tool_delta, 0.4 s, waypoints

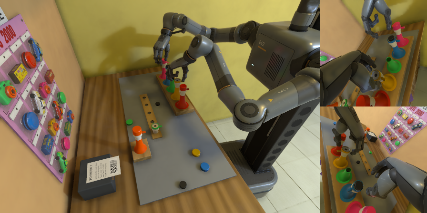R 1 437 921, -1 100 -1, -59 -2 -81, 42, tips 17 18 124, 26 76 124, 6 76 125, -13 40 67. L 76 470 770, 2 100 0, 93 -1 -36, 43, tips 17 -17 124, 26 -77 125, 6 -77 125, -13 -40 64. Base. Camera 626, -2 65 76, 100 3 0

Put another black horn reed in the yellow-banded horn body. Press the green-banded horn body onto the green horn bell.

R523540504500500497499t500500500i500500500m500500500r500500499 L458511456500500500493t500496499i500502500m500503499r500500502 B500500500
